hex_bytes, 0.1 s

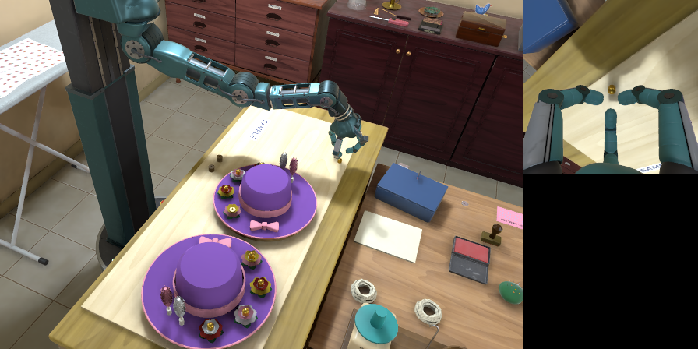R 319 952 1158, 5 100 0, -100 5 0, 24, tips 0 -21 137, 18 10 136, -17 10 137. Base. Camera 1001, 4 68 74, 100 -5 0

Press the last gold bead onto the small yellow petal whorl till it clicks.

800800800800800800EC3800800800800800800800800800800800800
